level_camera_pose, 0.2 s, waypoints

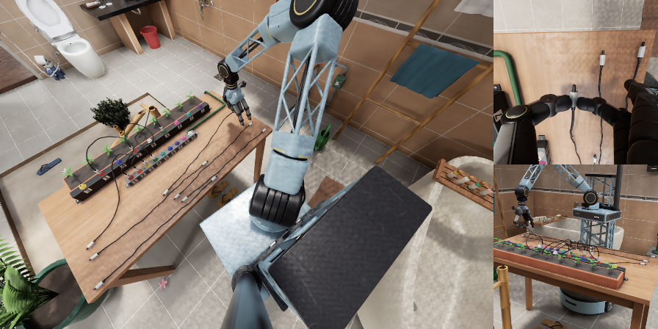R -71 718 775, 3 100 4, 70 0 -72, 6, tips 0 -18 158, 30 95 176, 0 11 158, -30 95 176. Base. Camera 829, 0 87 49, 100 0 0
R482679444503600504570500428006t500500500i500500500m500500500r500500500 B500500500

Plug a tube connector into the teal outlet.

R475670439488599497563506423000t500523483m500467474
